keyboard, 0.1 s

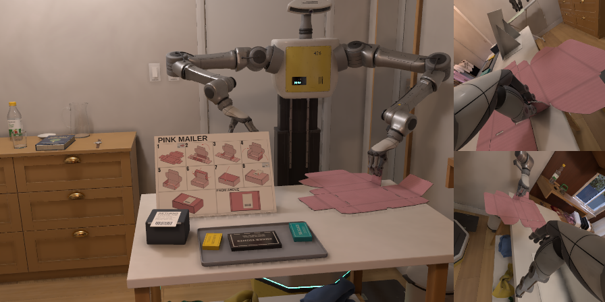R 53 442 1896, 0 100 0, 90 0 -44, 104, tips 9 -10 133, 25 113 135, 6 113 135, -11 114 131. L 602 578 1851, -1 100 0, 94 1 33, 0, tips 17 -41 134, 27 -54 135, 6 -56 134, -11 -56 132. Base. Camera 633, -1 25 97, 100 2 0

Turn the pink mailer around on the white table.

L> a4 w1 q3
